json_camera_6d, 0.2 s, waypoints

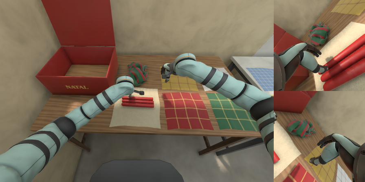R 157 -81 629, -2 55 83, -17 -82 54, 48, tips 13 9 105, 18 69 106, 3 70 105. L -41 13 684, 0 63 78, 2 78 -63, 44, tips 13 -12 104, 18 -69 106, 4 -70 105. Base. Head 0 46. Camera 1395, 0 -63 -78
{"right": {"position": [0.157, -0.081, 0.629], "rotation": [-0.984, 0.136, -0.111, -0.175, -0.823, 0.541], "gripper": 0.048, "thumb": [0.013, 0.009, 0.105], "index": [0.018, 0.069, 0.106], "middle": [0.003, 0.070, 0.105]}, "left": {"position": [-0.041, 0.013, 0.684], "rotation": [1.000, -0.012, 0.012, 0.017, 0.779, -0.626], "gripper": 0.044, "thumb": [0.013, -0.012, 0.104], "index": [0.018, -0.069, 0.106], "middle": [0.004, -0.070, 0.105]}, "base": [0.000, 0.000, 0.000], "head": [-0.001, 0.798]}

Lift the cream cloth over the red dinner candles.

{"right": {"position": [0.141, -0.066, 0.653], "rotation": [-0.984, 0.137, -0.110, -0.175, -0.802, 0.571], "gripper": 0.038, "thumb": [0.014, 0.022, 0.104], "index": [0.018, 0.062, 0.105], "middle": [0.003, 0.066, 0.104]}, "left": {"position": [-0.058, 0.000, 0.692], "rotation": [1.000, 0.002, 0.002, 0.000, 0.779, -0.627], "gripper": 0.040, "thumb": [0.013, -0.018, 0.104], "index": [0.018, -0.068, 0.106], "middle": [0.004, -0.070, 0.104]}, "base": [0.000, 0.000, 0.000], "head": [0.000, 0.798]}
